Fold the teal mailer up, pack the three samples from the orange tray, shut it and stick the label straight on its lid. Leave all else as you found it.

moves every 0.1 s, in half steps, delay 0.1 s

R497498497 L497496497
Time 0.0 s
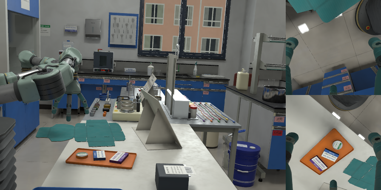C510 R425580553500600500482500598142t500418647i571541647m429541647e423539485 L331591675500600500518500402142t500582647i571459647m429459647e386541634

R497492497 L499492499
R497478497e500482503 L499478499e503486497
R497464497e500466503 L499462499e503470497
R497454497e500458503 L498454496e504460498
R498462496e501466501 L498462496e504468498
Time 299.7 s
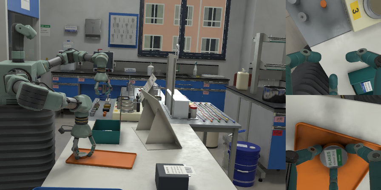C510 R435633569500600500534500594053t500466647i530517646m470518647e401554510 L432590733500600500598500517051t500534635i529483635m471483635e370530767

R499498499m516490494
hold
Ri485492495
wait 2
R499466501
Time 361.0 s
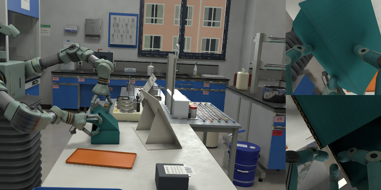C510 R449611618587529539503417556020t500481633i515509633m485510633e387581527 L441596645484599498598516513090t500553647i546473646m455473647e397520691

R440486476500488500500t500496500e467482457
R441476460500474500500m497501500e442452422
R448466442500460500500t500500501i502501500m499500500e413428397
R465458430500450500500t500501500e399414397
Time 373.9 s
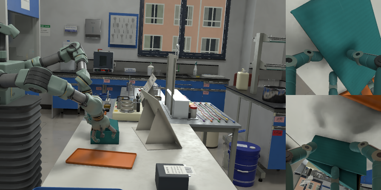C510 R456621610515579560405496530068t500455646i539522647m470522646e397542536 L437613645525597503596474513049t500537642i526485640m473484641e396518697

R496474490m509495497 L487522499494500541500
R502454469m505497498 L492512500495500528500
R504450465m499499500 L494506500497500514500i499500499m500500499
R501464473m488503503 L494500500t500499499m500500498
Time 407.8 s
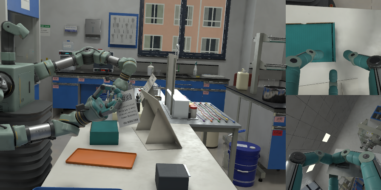C510 R486543494579440487561578509000t500491631i507501632m494504633e379583468 L460589672462592496445481581045t500531647i527485646m474484647e416524697

R504476651488448480500
R497480653487446482500
R490482652486446483500
R485488652484446482500e552508536
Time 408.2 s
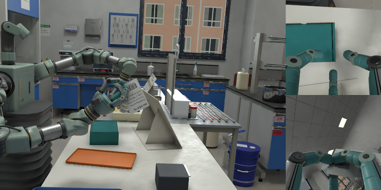C510 R487539521571431514565572524000t500491631i507501632m494504633e387586474 L460589672462592496445481581045t500531647i527485646m474484647e416524697

R478490650483448483500e553498534
R471496649481448485500e553492534
R463500648479448488500e552486533
R456506647477448489500e553478531
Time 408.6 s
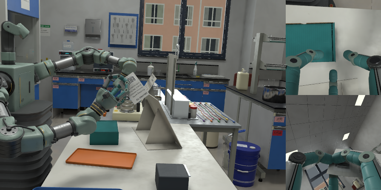C510 R482538547555427541562569538000t500491631i507501632m494504633e396586479 L460589672462592496445481581045t500531647i527485646m474484647e416523697

R451512644474448489500e553472531
R445516641471448489500
R441524637469450489500
R435530634466450489500
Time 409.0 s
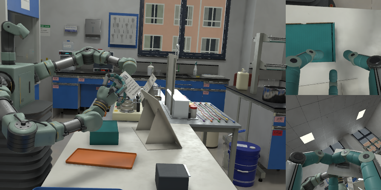C510 R473540573534432565554571545000t500491631i507501632m494504633e405581485 L460589672462592496445481581045t500531647i527485646m474484647e416524697

R430540627463452489500
R429544623462452491500 L497500497
R430550610462456491500 L504506482
R434552598462460491500 L512516462
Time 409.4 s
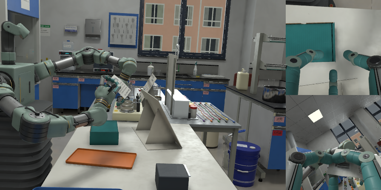C510 R461548596508447584545577544000t500491631i507501632m494504633e413574492 L460590672462592496445481581045t500531647i527485646m474484647e416524696

R441552582464466491500 L519522446500498500500
R446550568464470491500 L521526440
R450552558466474492500 L520526439499498499500
R453552555466476489500i492499494m507493493 L519524440
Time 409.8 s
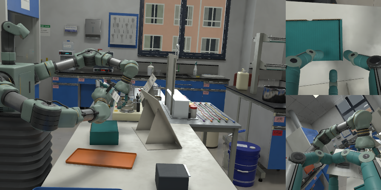C510 R452557609490463593542583537000t500491631i507501632m494504633e418568496 L463593664462592496445481581045t500531647i527485646m474484647e420527691

R456556552467478491500i491498494m508492493 L517524442499498499500
R463556550470480491500i492499494m507493493 L519524443
R474560556477486495500t500504498i493499495m506493494 L520526442501498499500
R487564565484490496500i494500496m505494495e535500570 L519524446501498499500
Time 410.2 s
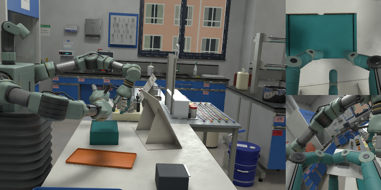C510 R443569619474485595542587526000t500491631i507501632m494504633e424560505 L468598653462592495444481580045t500531647i527485646m474484647e425532680

R499566574e536516578 L512516462
R504566576e533528584
R504564576t500503498e524540576 L498500496
R503562572e518548573 L496496502499500499500
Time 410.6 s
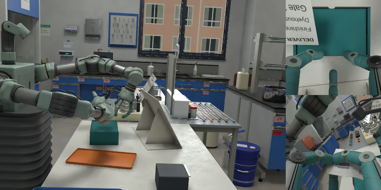C510 R443579629471489595542588523000t500492631i507501632m494504633e428562515 L471601647462593496443481580045t500531647i527485646m474484647e427534675

R500558561
R498552548
R496534530 L496498499
hold
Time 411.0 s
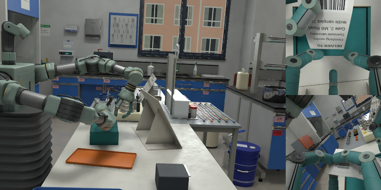C510 R443590641471489595542588523000t500491631i507501632m494504633e431570526 L471601647463593495443481580045t500531647i527485646m474484647e427534676

R497502503
hold
hold
hold
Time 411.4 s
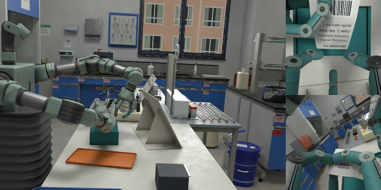C510 R443592643471490595543588523000t500491631i507501632m494504633e431572528 L471601647463593495443482580045t500531647i527485646m474484647e427535676

hold
R497498497 L494496497
R496498496
hold
hold
